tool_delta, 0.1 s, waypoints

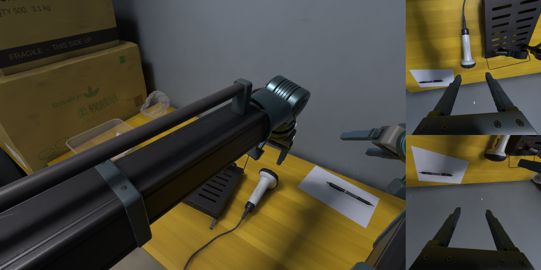R 373 332 403, 2 62 79, -85 -40 34, 60. L 177 402 443, 13 91 39, -82 -11 56, 58. Camera 595, 0 60 80, 100 0 0

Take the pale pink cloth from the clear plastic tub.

R500500500 L524601504500499500518
